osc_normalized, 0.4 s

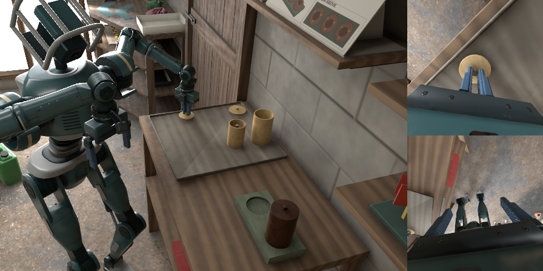R 397 -126 357, 0 0 -100, 0 -100 0, 110. L 101 574 38, -1 1 -100, 100 5 -1, 13. Base. Camera 1084 -646 1024, -47 66 -58, 79 61 4

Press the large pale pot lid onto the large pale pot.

[0.000, 0.000, 0.000, 0.000, 0.000, 0.000, -1.00, 0.001, 0.000, 0.175, 0.000, 0.000, 0.000, 0.99, 0.000, 0.000, 0.000]
